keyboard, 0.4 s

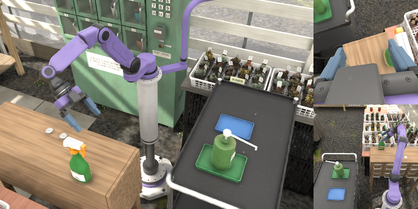R -263 792 787, 60 71 -37, -53 0 -85, 90. Camera 1965, -1 67 74, 100 1 0

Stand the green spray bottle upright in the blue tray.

> a88 f6 s8 k4 q1 l6
